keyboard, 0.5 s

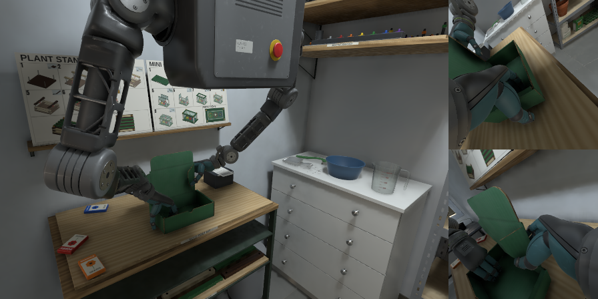R -148 440 982, -44 57 -69, -85 0 53, 28, tips 15 18 124, 21 67 125, 4 55 125, -12 53 122. L -213 535 815, -3 100 -3, -76 -5 -65, 62, tips 15 -8 124, 21 -85 125, 4 -85 125, -12 -86 122. Base. Camera 1446, 1 29 96, 100 -2 0

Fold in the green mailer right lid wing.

R> a1 x28 thumb 3 30 -9 index 0 -15 -4 middle 0 -6 -3 ring 0 6 0 L> z3 middle 0 -1 0
